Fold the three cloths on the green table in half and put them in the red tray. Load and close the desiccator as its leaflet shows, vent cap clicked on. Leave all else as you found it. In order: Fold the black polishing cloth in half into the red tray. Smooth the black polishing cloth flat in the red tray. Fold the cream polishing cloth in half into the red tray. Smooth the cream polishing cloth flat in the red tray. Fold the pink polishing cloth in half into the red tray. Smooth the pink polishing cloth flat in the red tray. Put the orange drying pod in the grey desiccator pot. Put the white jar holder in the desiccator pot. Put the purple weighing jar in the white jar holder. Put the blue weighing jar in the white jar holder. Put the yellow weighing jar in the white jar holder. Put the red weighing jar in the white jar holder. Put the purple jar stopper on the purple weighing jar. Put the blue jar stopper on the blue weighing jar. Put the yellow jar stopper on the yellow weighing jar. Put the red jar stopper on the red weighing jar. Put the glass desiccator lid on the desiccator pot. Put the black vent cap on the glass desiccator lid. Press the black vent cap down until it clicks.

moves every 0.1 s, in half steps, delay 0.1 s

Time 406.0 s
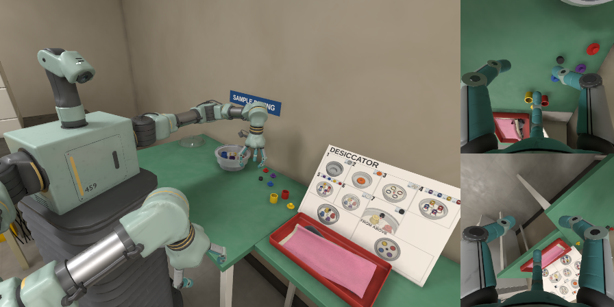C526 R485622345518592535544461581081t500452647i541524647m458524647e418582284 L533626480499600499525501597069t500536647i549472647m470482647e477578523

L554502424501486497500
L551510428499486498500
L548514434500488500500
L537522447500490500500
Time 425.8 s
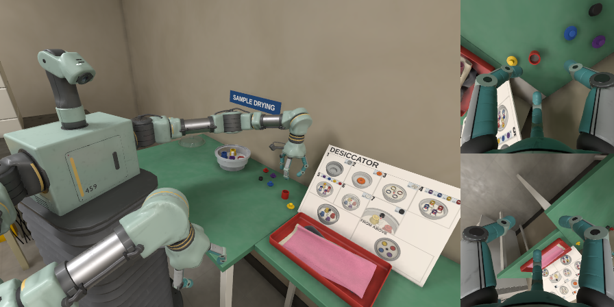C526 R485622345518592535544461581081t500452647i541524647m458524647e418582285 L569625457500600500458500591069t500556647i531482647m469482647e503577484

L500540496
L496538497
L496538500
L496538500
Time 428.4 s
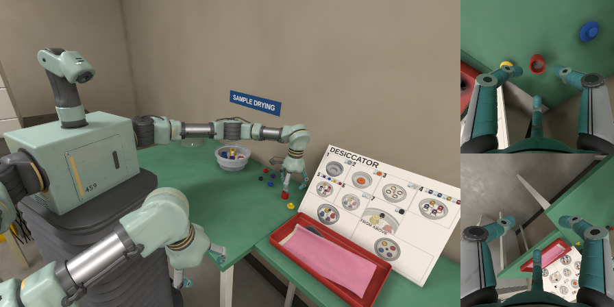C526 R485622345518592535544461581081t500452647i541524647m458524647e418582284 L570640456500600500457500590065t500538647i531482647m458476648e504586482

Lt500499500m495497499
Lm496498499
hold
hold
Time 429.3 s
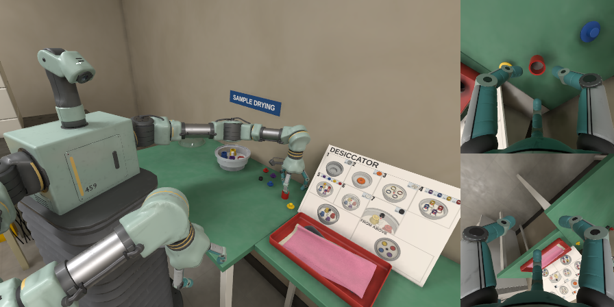C526 R485622345518592535544461581081t500452647i541524647m458524647e418582284 L570641457500600500457500590069t500536647i531482647m452472647e504586482

L496510497
L496510500
L496512500
L496510500502500499500
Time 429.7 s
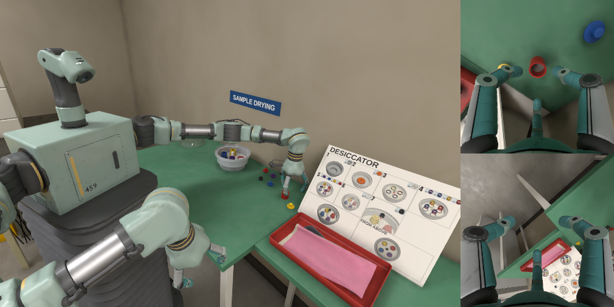C526 R485622345518592535544461581081t500452647i541524647m458524647e418582284 L570644456500600500457500590069t500536647i531482647m452472647e504588482

L496510500
L497510499
L497510499
L496510497
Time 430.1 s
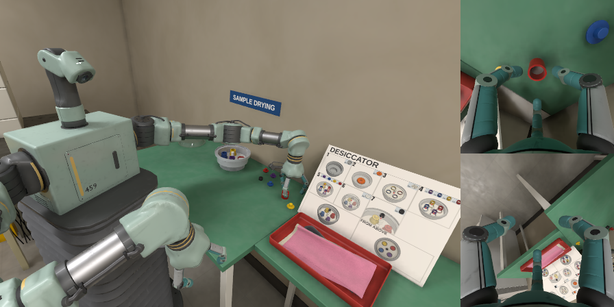C526 R485622345518592535544461581081t500452647i541524647m458524647e418582284 L570646456500600501457500590069t500536647i531482647m452472647e503589482

L495508498
L495506498
L496502500
hold
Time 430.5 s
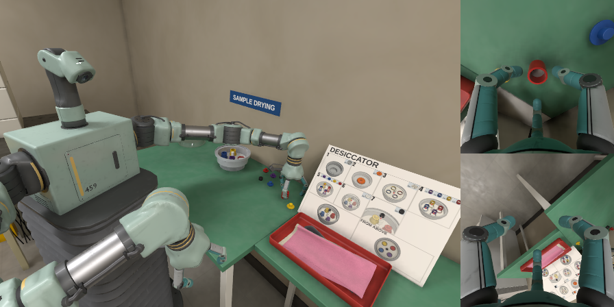C526 R485622345518592535544461581081t500452647i541524647m458524647e418582284 L570648456500600501457500590069t500536647i531482647m452472647e503590482

hold
Lt500494500i495503500
Lt500494501i497502501
Lt500494501
Lt500494500i497502501
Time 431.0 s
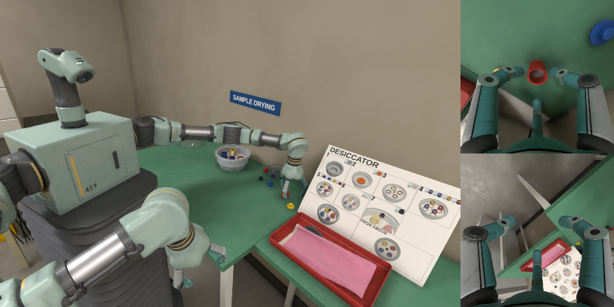C526 R485622345518592535544461581081t500452647i541524647m458524647e418582284 L570648456500600500457500590064t500532647i528483647m452472647e503590482

Lt500492499i497502501
hold
Li497502501
Li497502501
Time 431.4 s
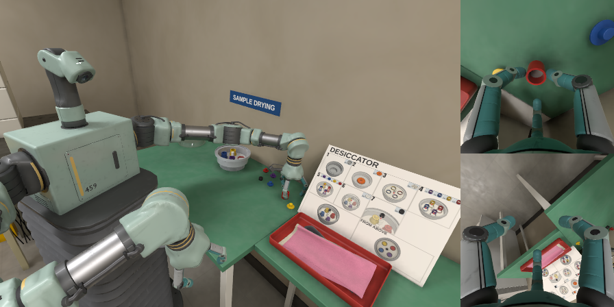C526 R485622345518592535544461581081t500452647i541524647m458524647e418582284 L570648456500600501457500590057t500524647i526485648m452472647e503590482

Li497502500
Lt500498499i496503500
Li495503499
Lt500497499
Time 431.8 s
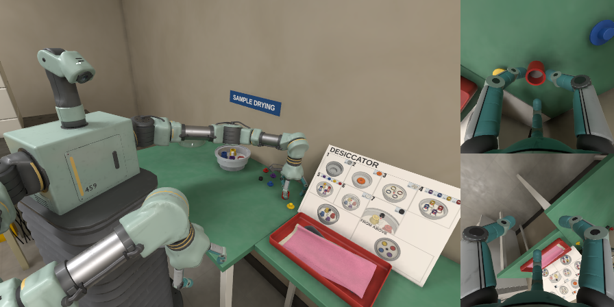C526 R485622345518592535544461581081t500452647i541524647m458524647e418582284 L570648456500600500457500590055t500523647i524486649m452472647e503590482

hold
hold
L497494499
L497490499
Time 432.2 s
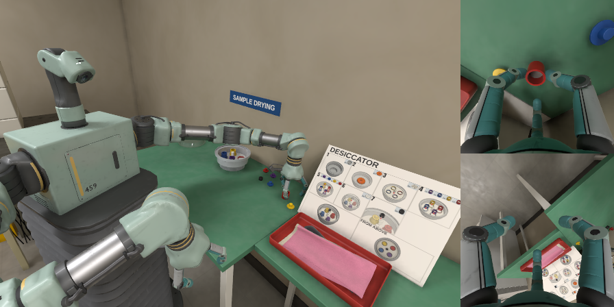C526 R485622345518592535544461581081t500452647i541524647m458524647e418582285 L570648456500600500457500590054t500523647i523485650m452472647e503590482

L497482499
L496474497
L496464500
L496458500
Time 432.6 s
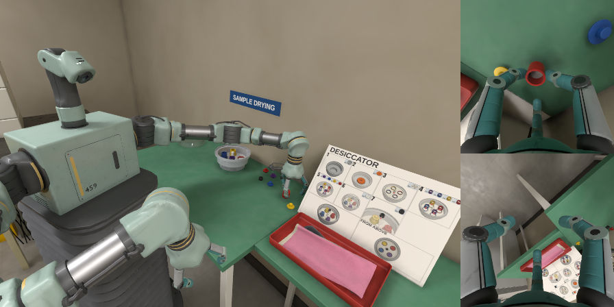C526 R485622345518592535544461581081t500452647i541524647m458524647e418582285 L570646456500600500457500590054t500523647i523485650m452472647e503589482

L496452500
L496452497
L496452497
L496452500
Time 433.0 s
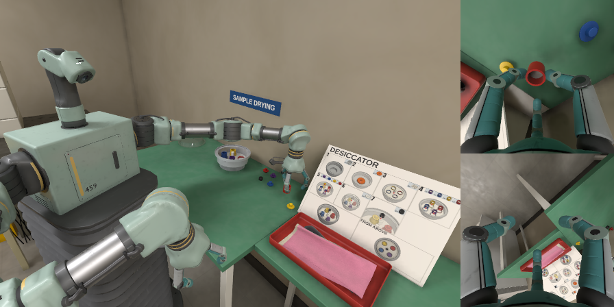C526 R485622345518592535544461581081t500452647i541524647m458524647e418582284 L570639456500600500457500590054t500523647i523485650m452472647e504585482

L496452500
L496452500
L492454502
L489454509
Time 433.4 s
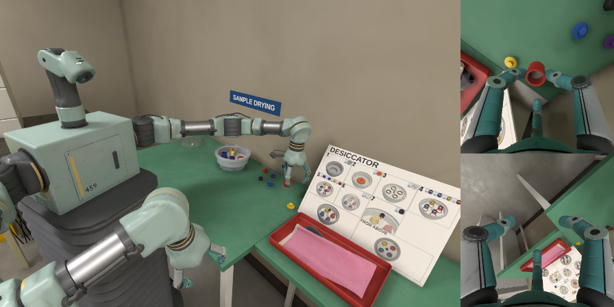C526 R485622345518592535544461581081t500452647i541524647m458524647e418582284 L570631457500600500457500590054t500523647i523485650m452472647e504581482

L480460525
L470466540
L460480555
L455488559
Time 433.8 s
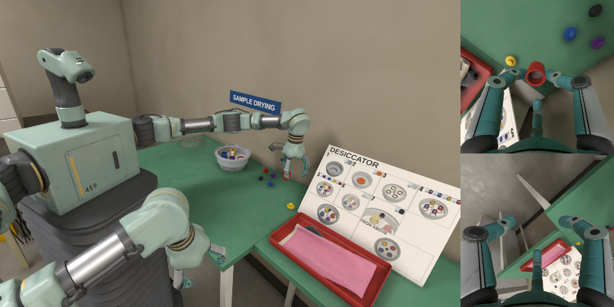C526 R485622345518592535544461581081t500452647i541524647m458524647e418582284 L568624460500600501457500590054t500523647i523485650m452472647e502577487

L455496562
L455496562498500501500
L454496565
L454496565
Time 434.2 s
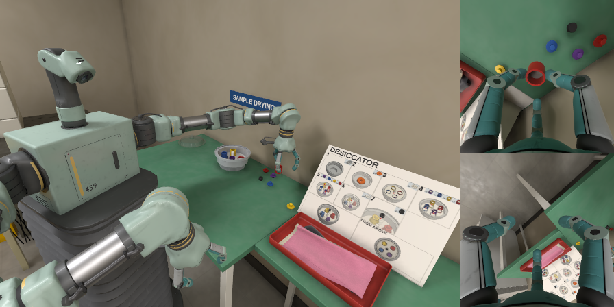C526 R485622345518592535544461581081t500452647i541524647m458524647e418582284 L560623471500600500457500590054t500523647i523485650m452472647e496578499

L454496565
L455496562
L455496562
L455496562
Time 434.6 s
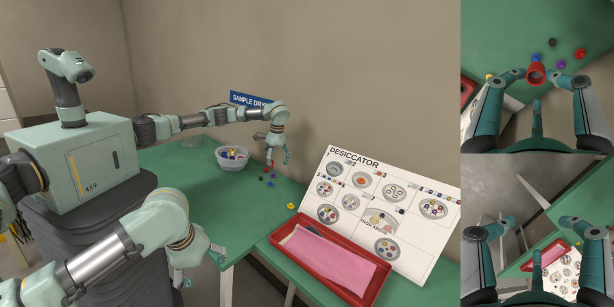C526 R485622345518592535544461581081t500452647i541524647m458524647e418582284 L553623483500600500457500590054t500523647i523485650m452472647e489578511

L455496564
L455496564
L454498565
L453498563
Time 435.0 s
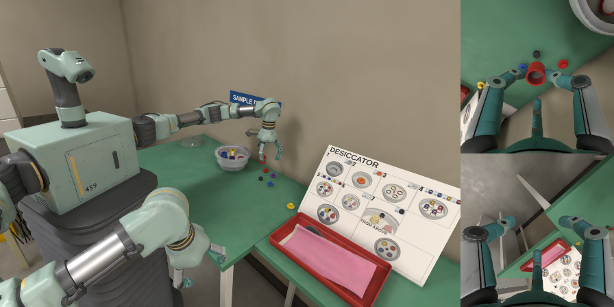C526 R485622345518592535544461581081t500452647i541524647m458524647e418582284 L546623495500600500457500590054t500523647i523485650m452472647e480578520

L453498563498500501500
L455496564
L455496564
L455496564
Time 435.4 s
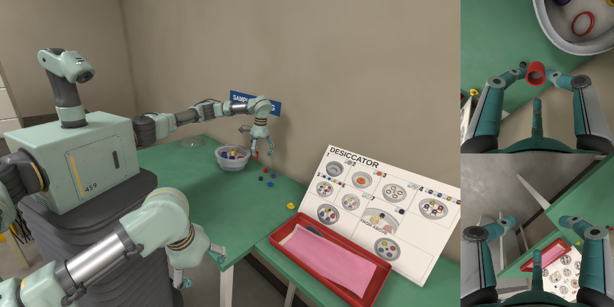C526 R485622345518592535544461581081t500452647i541524647m458524647e418582284 L538623507500600499457501590054t500523647i523485650m452472647e471577527

L455496562
L455496562
L455498562
L456502561
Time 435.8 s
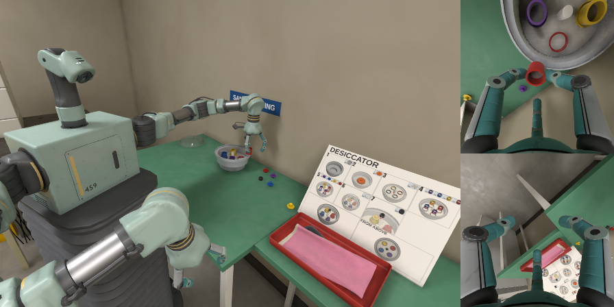C526 R485622345518592535544461581081t500452647i541524647m458524647e418582284 L531623518500600499457501590054t500523647i523485650m452472647e462577533

L465510552
L473518538
L482524521
L490528510
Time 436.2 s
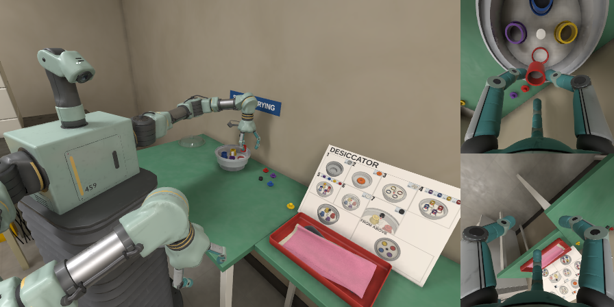C526 R485622345519592535544461581081t500452647i541524647m458524647e418582284 L524625528500600499457501590054t500523647i523485650m452472647e455576537

L493530504
L496528500
L496524500
L497518499499500498500
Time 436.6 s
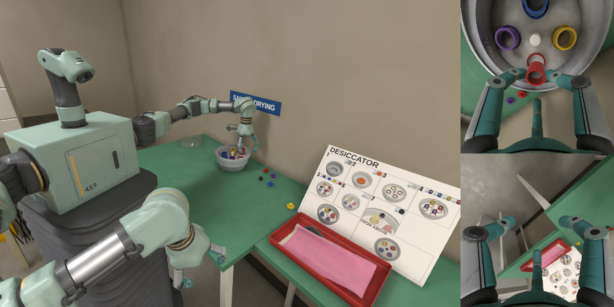C526 R485622345518592535544461581081t500452647i541524647m458524647e418582284 L523631530500600499457501590054t500523647i523485650m452472647e453576538

L497512499
L497506499
L496502497
hold
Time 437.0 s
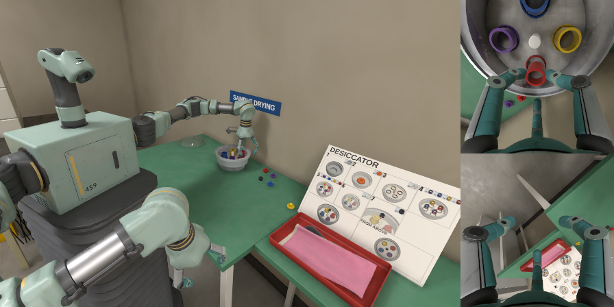C526 R485622345518592535544461581081t500452647i541524647m458524647e418582284 L523634530500600498457501590054t500523647i523485650m452472647e453577538

hold
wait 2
L497498499
L497500499498500501500
L496502500
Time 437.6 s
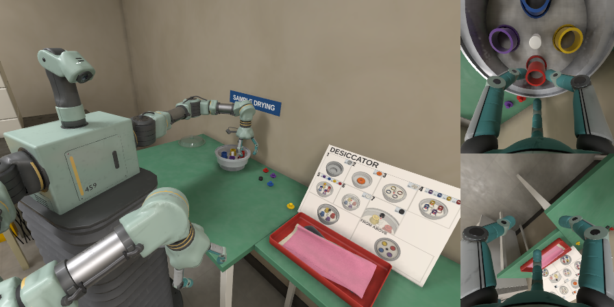C526 R485622345518592535544461581081t500452647i541524647m458524647e418582284 L523635529500600498457502590054t500523647i523485650m452472647e453577538

L496504500
L496504500498500501500
hold
L496500497497500499500
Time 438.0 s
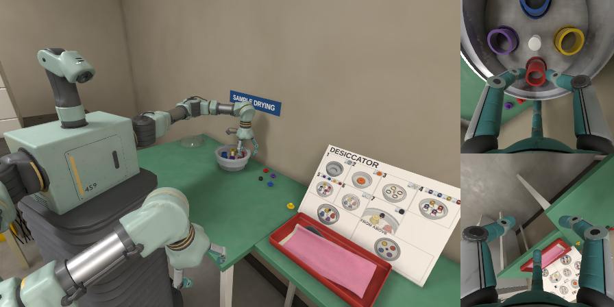C526 R485622345518592535544461581081t500452647i541524647m458524647e418582284 L523636530499600497457502590054t500523647i523485650m452472647e453577538

L496498497
hold
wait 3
L497498499
L496500497
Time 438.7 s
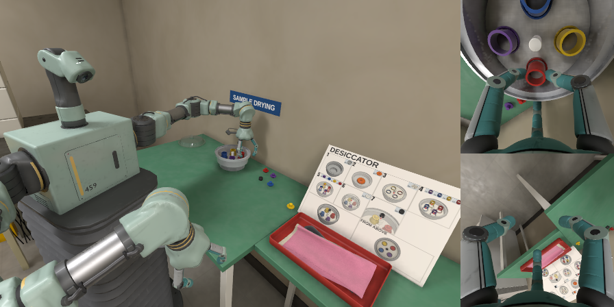C526 R485622345518592535544461581081t500452647i541524647m458524647e418582284 L523636529500600496457503590054t500523647i523485650m452472647e452577538

L496502497
L496502497
L497502499
L497502499
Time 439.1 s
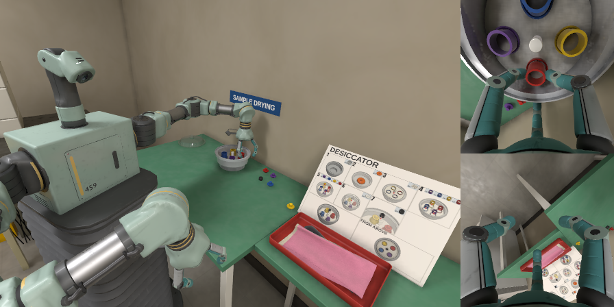C526 R485622345518592535544461581081t500452647i541524647m458524647e418582284 L523637529500600496457503590054t500523647i523485650m452472647e452577538

L497502499
L497502499
L497502499
L497504499
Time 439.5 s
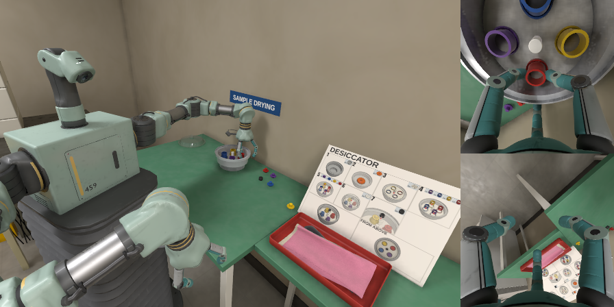C526 R485622345518592535544461581081t500452647i541524647m458524647e418582284 L523638529500600496457503590054t500523647i522485650m452472647e452577538

L497504499
L497496499
hold
hold
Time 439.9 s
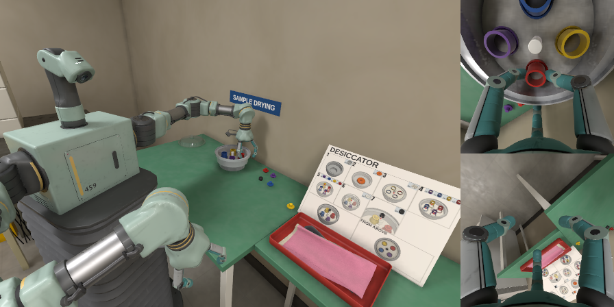C526 R485622345518592535544461581081t500452647i541524647m458524647e418582285 L523638529500600496457503590054t500523647i522485650m452472647e453577538

hold
hold
hold
Lt500504499i504497500
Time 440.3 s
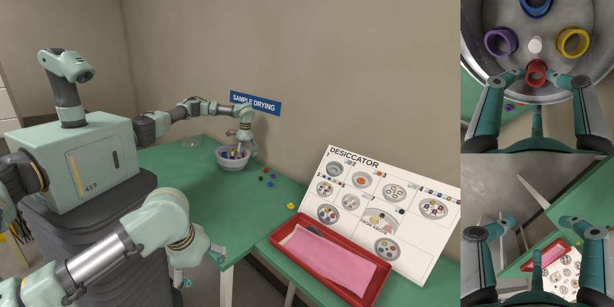C526 R485622345518592535544461581081t500452647i541524647m458524647e418582284 L523638529500600496457503590054t500523647i522485650m452472647e452577538

Li504498500
hold
Lt500506500i503499499
Lt500508501i503499499
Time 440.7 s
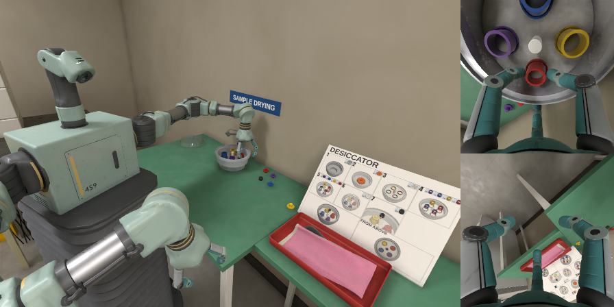C526 R485622345518592535544461581081t500452647i541524647m458524647e418582284 L523638529500600496457503590059t500527646i526483650m452472647e452577538

Lt500508501i504499499
hold
Li503499499
Li503499499
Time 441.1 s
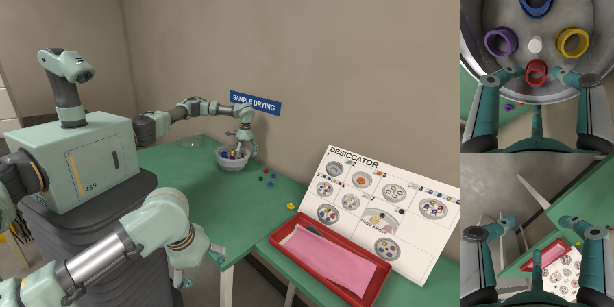C526 R485622345518592535544461581081t500452647i541524647m458524647e418582284 L523638529500600496457503590067t500535647i529482648m452472647e452577538

hold
Li501500499
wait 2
L497490499
L497484499
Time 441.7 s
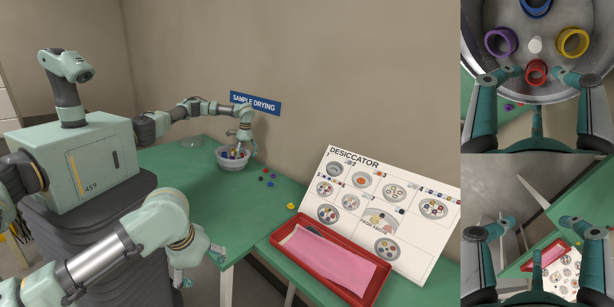C526 R485622345518592535544461581081t500452647i541524647m458524647e418582284 L523638529500600496457503590069t500535647i531482647m452472647e452577538

L497476499
L496472500
L497466499
L497466499
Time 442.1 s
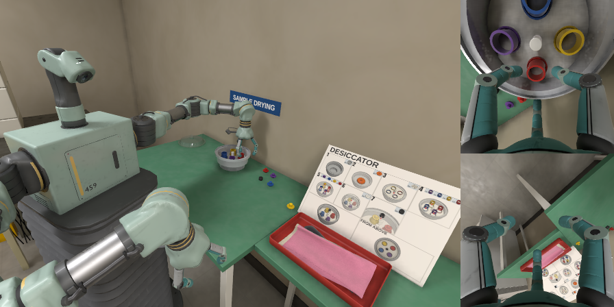C526 R485622345518592535544461581081t500452647i541524647m458524647e418582284 L523635529500600496457503590069t500535647i531482647m452472647e452576538

L497464499
L497466499
L496472497
L497478499
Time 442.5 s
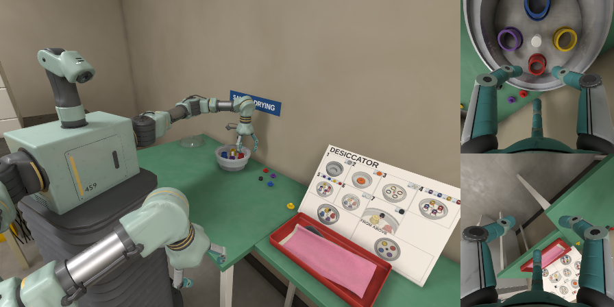C526 R485622345518592535544461581081t500452647i541524647m458524647e418582284 L523629529500600496457503590069t500535647i531482647m452472647e452576538

L497486499
hold
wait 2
L500496496500502500500t500492500i492505500m507504500
L505496493t500489500i490506500m510506500
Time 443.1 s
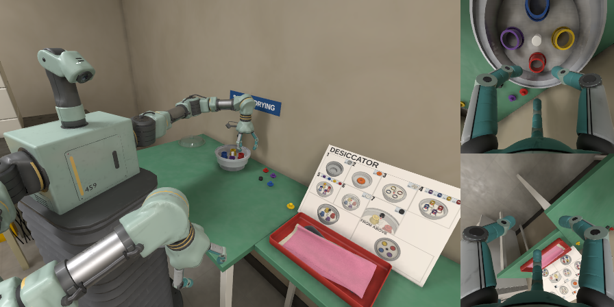C526 R485622345518592535544461581081t500452647i541524647m458524647e418582284 L523627529500600496457503590069t500535647i531482647m452472647e453575538

L513496486502506499500t500493500m510506500
L521496479503508498500t500495500m510506500
L530496472503510498500m510506500
L538498465505512497500m511506500
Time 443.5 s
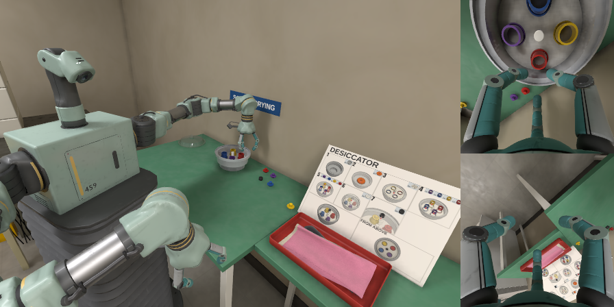C526 R485622345518592535544461581081t500452647i541524647m458524647e418582284 L525627527500600497460503591047t500526647i522487647m462478647e455575537

L543498462505514497500m511506500
L544498459505516497500m511506500
L544496459505514497500t500497499i496502498m502501499
L542496460504514495500t500494498i492505497m504502498
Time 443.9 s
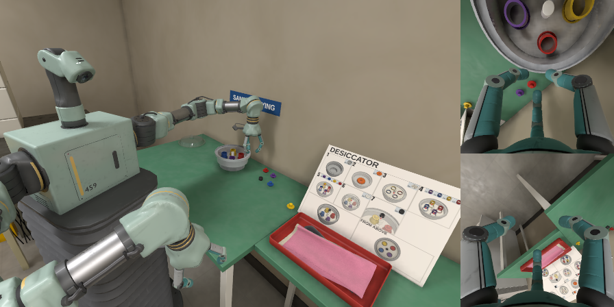C526 R485622345518592535544461581081t500452647i541524647m458524647e418582284 L533627521501600500467501595036t500524647i521488647m474485647e463576533

L543496462504514495500t500499500i499501500m502501500
L543498462504516495500t500502501i503498501m503502501
L543504462505514497500
L540508464505512497500m502501500
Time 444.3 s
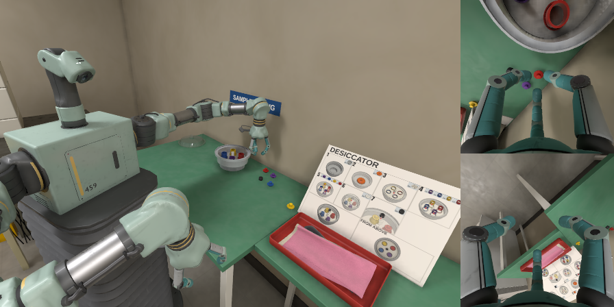C526 R485622345518592535544461581081t500452647i541524647m458524647e418582284 L541627514503600502476499597030t500522646i518490646m478487646e470578528

L535512469503508498500
L528514477
L524516482
L522520483
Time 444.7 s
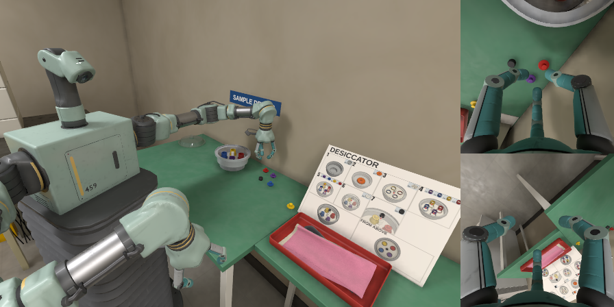C526 R485622345518592535544461581081t500452647i541524647m458524647e418582284 L548630509504600504482497598032t500524647i521488646m479488647e477580523

L520522482
L520522482
L519522485
L521522484
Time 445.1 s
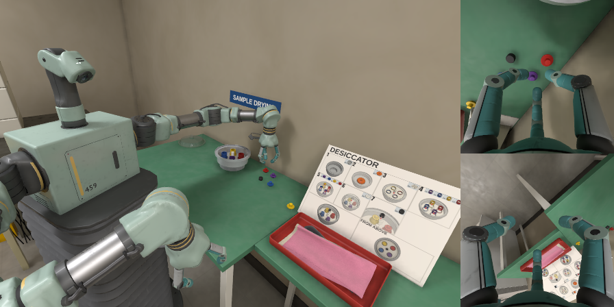C526 R485622345518592535544461581081t500452647i541524647m458524647e418582284 L552634506504600504482497598032t500524647i521488646m479488646e481581519

L521522484
L521522484e522506474
L521522484
L519522485
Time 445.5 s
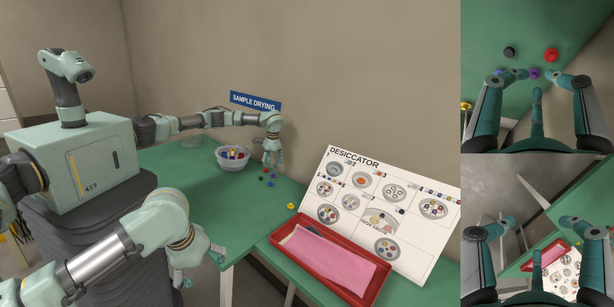C526 R485622345518592535544461581081t500452647i541524647m458524647e418582284 L556639503504600504482497598032t500524647i521488646m479488646e484583515

L516520484
L512516489
L507508492
L504504495
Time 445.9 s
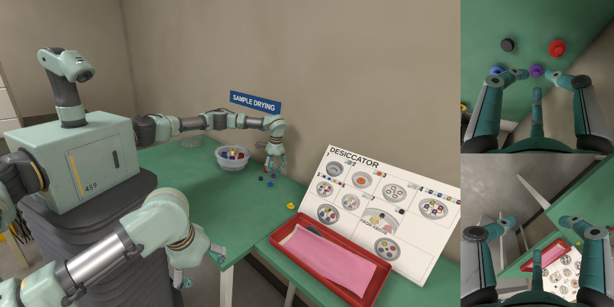C526 R485622345518592535544461581081t500452647i541524647m458524647e418582284 L560643500504600504482497598032t500524647i521488646m479488646e488584511

hold
hold
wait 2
L497500499
L497504499
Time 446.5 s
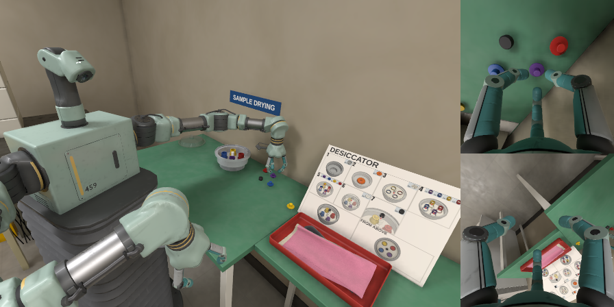C526 R485622345518592535544461581081t500452647i541524647m458524647e418582284 L561644500505600504482497598032t500524647i521488646m479488646e488585510

L497508499502500499500
L497508499
L496510497
L497510499
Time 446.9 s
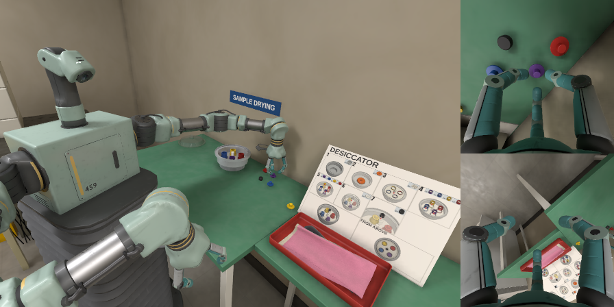C526 R485622345518592535544461581081t500452647i541524647m458524647e418582284 L561646500505600505482496598032t500524647i521488646m479488646e488586510

L497510499499500498500
L497510499
L496510500
L496508500
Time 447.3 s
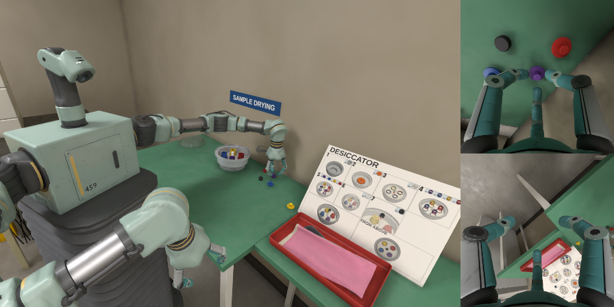C526 R485622345518592535544461581081t500452647i541524647m458524647e418582284 L561648500505600505482497598032t500524647i521488646m479488646e488587510

L497504499
hold
hold
hold
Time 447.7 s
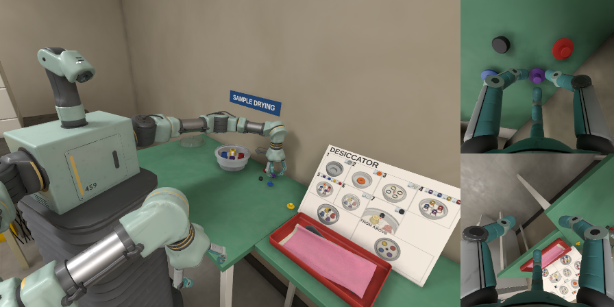C526 R485622345518592535544461581081t500452647i541524647m458524647e418582284 L561650500506600504482497598032t500524647i521488646m479488646e488587510

Lt500499500
Lt500495500i496502500m504502500
hold
Lt500494500i496502500m504502500
Lt500495500i496503500m504503500
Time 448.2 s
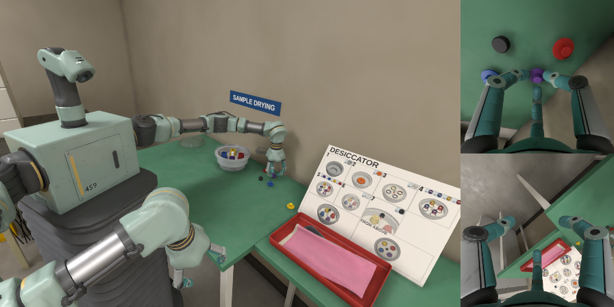C526 R485622345518592535544461581081t500452647i541524647m458524647e418582284 L561650500506600505482497598025t500519647i518489647m482489647e488587510

Lt500495500i496503500m504503500
Lt500495500i496503500m504503500
Lt500495500i495503500m504502500
Lt500494500i495502500m505502500
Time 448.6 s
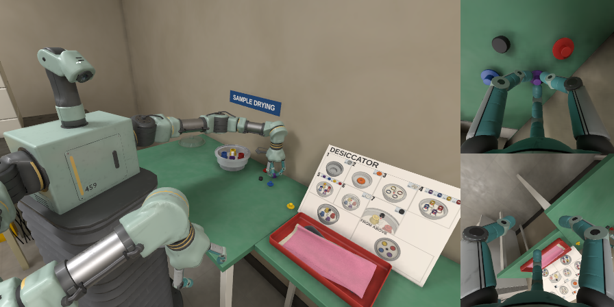C526 R485622345518592535544461581081t500452647i541524647m458524647e418582284 L561650500506600505482497598015t500514647i515492647m486492647e488587510

Lt500498499i497501499m502501499
Lt500495497i493504496m507504496
Lt500492495i489507493m511507493
Lt500494497i491505495m508505496
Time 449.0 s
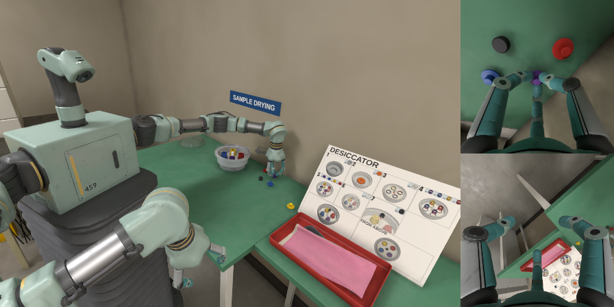C526 R485622345518592535544461581081t500452647i541524647m458524647e418582284 L561650500506600504482497598012t500512647i514492647m487493647e488587510

Li491505495m507504496
hold
hold
L497494499
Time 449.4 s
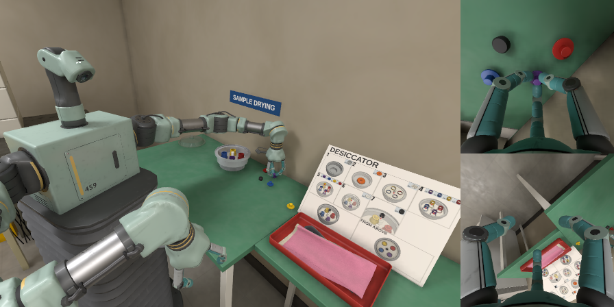C526 R485622345518592535544461581081t500452647i541524647m458524647e418582284 L561650500506600505482497598012t500512647i514492647m487493646e488587510

L497490499
L497484499
L496476500
L495466498
